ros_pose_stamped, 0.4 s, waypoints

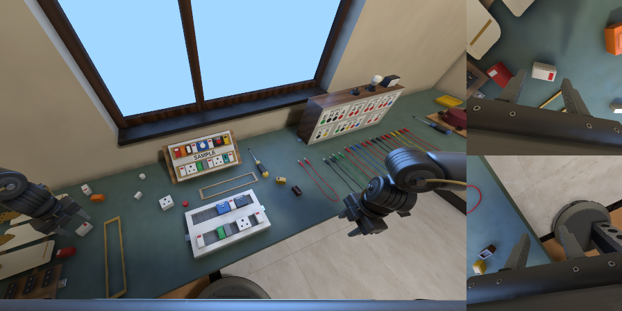R 342 -386 121, 0 0 -100, -99 -11 0, 50. L 363 586 57, 0 0 -100, 86 -51 1, 60. Base. Head 0 48. Camera 129 0 706, 67 0 -74, 0 -100 0
right_pose: {position: {x: 0.3415, y: -0.3857, z: 0.1214}, orientation: {x: 0.745, y: -0.667, z: 0.000, w: 0.000}}
right_gripper: {position: 0.0498}
left_pose: {position: {x: 0.3628, y: 0.5860, z: 0.0573}, orientation: {x: 0.868, y: 0.496, z: 0.001, w: 0.003}}
left_gripper: {position: 0.0598}
base: {forward: 0.0000, left: 0.0000, turn_left: 0.000}
head: {pan: 0.001, tilt: 0.837}

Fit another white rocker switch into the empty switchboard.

right_pose: {position: {x: 0.3416, y: -0.3859, z: 0.1212}, orientation: {x: 0.744, y: -0.668, z: 0.001, w: 0.001}}
left_pose: {position: {x: 0.3618, y: 0.5854, z: 0.0311}, orientation: {x: 0.866, y: 0.500, z: 0.001, w: 0.003}}
head: {pan: 0.000, tilt: 0.837}
